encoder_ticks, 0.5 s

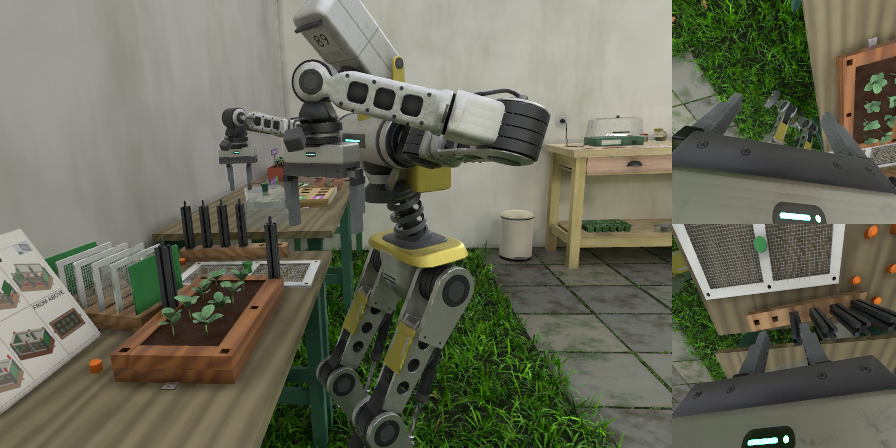R joints 90 98 -77 121 -83 101 -42, 295 -424 246, 0 0 -100, 91 -41 0, 43. L joints 114 79 -94 115 -77 106 -113, 350 361 292, 0 0 -100, 50 -87 0, 110. Torso joints 395. Base. Camera 627 1017 457, -40 -89 -23, -91 42 -5
3074,3162,1177,3424,1105,3201,1569,43,3344,2951,979,3354,1166,3253,762,110,395,0,0,2048

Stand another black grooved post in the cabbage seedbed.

3093,3207,1101,3341,1060,3160,1424,43,3363,2951,958,3355,1168,3250,762,110,396,0,0,2048
